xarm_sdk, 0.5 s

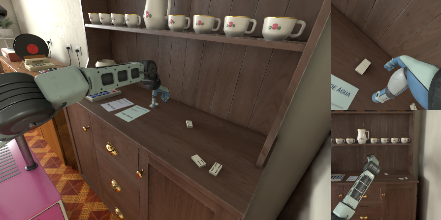R 456 753 47, 1 3 -100, 4 100 3, 69, tips 12 -2 104, 20 80 105, 6 80 105, -8 34 56, -18 33 50. Camera 965 177 402, -56 69 -46, 75 65 6
arm.set_servo_cartesian([456.2, 753.0, 47.5, 178.1, 0.3, 177.7])
arm.set_gripper_position(729)
arm.move_thumb(12.3, -1.6, 104.1)
arm.move_index(19.9, 80.0, 105.2)
arm.move_middle(5.7, 80.4, 104.8)
arm.move_ring(-8.3, 33.7, 55.7)
arm.move_little(-17.8, 33.1, 50.4)

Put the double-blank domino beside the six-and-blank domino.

arm.set_servo_cartesian([406.4, 775.5, 31.7, 179.5, 0.7, 179.7])
arm.set_gripper_position(730)
arm.move_thumb(12.3, -1.8, 104.0)
arm.move_index(19.9, 80.4, 104.9)
arm.move_middle(5.7, 80.6, 104.9)
arm.move_ring(-8.3, 33.7, 55.0)
arm.move_little(-17.5, 33.5, 49.6)
